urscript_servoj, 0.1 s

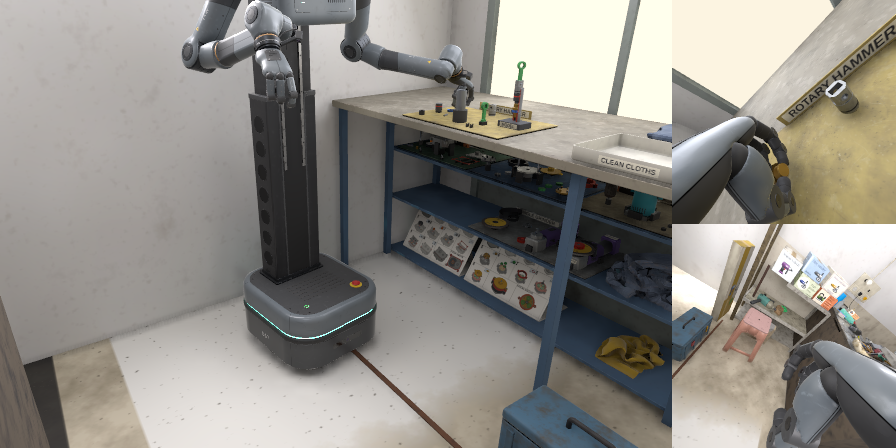R joints -31 21 -6 143 -2 -78 34, 379 -326 1017, -1 0 -100, 93 -37 -1, 22, tips 17 19 107, 26 73 109, 6 44 75, -13 40 66. L joints -30 14 18 105 -19 -79 75, 219 588 876, -17 4 -98, 6 -100 -5, 4, tips 16 -29 108, 25 -57 108, 6 -44 72, -13 -40 64. Torso joints 810. Base. Camera 1403 -1011 1242, -71 58 -40, 64 77 -2
servoj([-0.5336, 0.3727, -0.1085, 2.4910, -0.0394, -1.3606, 0.5989]) # right
rq_move(196) # right
set_thumb([0.017, 0.019, 0.107]) # right
set_index([0.026, 0.073, 0.109]) # right
set_middle([0.006, 0.044, 0.075]) # right
set_ring([-0.013, 0.040, 0.066]) # right
servoj([-0.5170, 0.2439, 0.3158, 1.8320, -0.3242, -1.3772, 1.3173]) # left
rq_move(243) # left
set_thumb([0.016, -0.029, 0.108]) # left
set_index([0.025, -0.057, 0.108]) # left
set_middle([0.006, -0.044, 0.072]) # left
set_ring([-0.013, -0.040, 0.064]) # left
set_torso([0.810])
set_base([0.000, 0.000, 0.0000])

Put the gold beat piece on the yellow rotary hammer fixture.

servoj([-0.5361, 0.3726, -0.1081, 2.4931, -0.0395, -1.3597, 0.5986]) # right
rq_move(195) # right
set_thumb([0.017, 0.018, 0.107]) # right
servoj([-0.6134, 0.2265, 0.3422, 1.9499, -0.2407, -1.2756, 1.2804]) # left
rq_move(255) # left
set_thumb([0.019, -0.039, 0.104]) # left
set_index([0.024, -0.048, 0.104]) # left
set_middle([0.006, -0.044, 0.070]) # left
set_ring([-0.013, -0.041, 0.061]) # left
set_base([0.000, 0.000, 0.0001])
